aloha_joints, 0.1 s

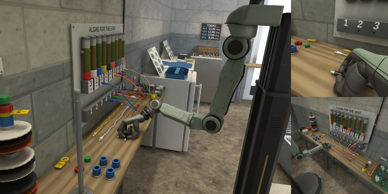R joints 15 2 97 43 -66 -18, 597 46 749, 7 52 -85, 99 9 14, 0, tips 23 44 128, 24 71 130, 8 53 77, -13 51 68. Torso joints 593. Camera 252 1183 1400, 20 -93 -31, -97 -23 5
[0.258, 0.035, 1.691, 0.748, -1.146, -0.307, 0.00, 0.023, 0.044, 0.128, 0.024, 0.071, 0.130, 0.008, 0.053, 0.077, -0.013, 0.051, 0.068, 0.593]

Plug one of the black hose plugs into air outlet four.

[0.258, 0.036, 1.694, 0.747, -1.149, -0.306, 0.00, 0.023, 0.053, 0.123, 0.026, 0.062, 0.126, 0.008, 0.054, 0.076, -0.013, 0.051, 0.068, 0.592]
